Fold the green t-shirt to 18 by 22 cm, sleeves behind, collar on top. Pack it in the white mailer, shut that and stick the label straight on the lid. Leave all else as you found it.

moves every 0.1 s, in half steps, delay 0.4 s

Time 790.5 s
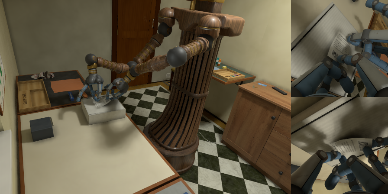C527 R429675556521589460569458441000t500493677i474500614m500511680r360500661e485644655 L448675563436574480434433466000t500504675i474500613m500490679r361500661e549572506

hold
hold
R502500502
R502502502
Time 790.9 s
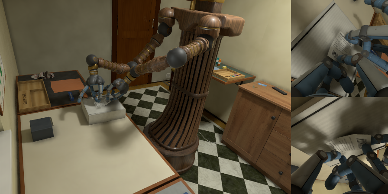C527 R430676555521589460569457441000t500493677i474500614m500511680r360500661e485645655 L448676564436574480434433466000t500504675i474500613m500490679r361500661e549572506

R500504502
R500506502
R501506504
R501506504502502500500
R500506502
R502506502
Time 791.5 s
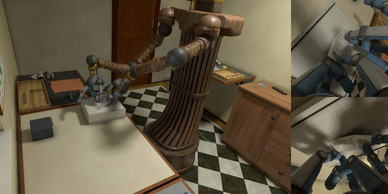C527 R430677554521589460569457441000t500493677i474500614m500511680r360500661e485645655 L448676564436574480434433466000t500504675i474500613m500490679r361500661e549572506

R502506502
R500506502
R500506502500500502500
R502506502
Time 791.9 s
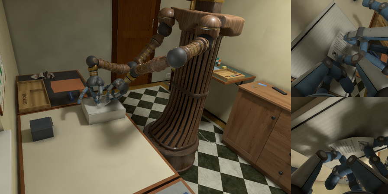C527 R430678555520590460568458440000t500493677i474500614m500511680r360500661e485645655 L448676564436574480434433466000t500504675i474500613m500490679r361500661e549572506

R502504502
R502504502t500501499
R500504502t500501498
Rt500501498
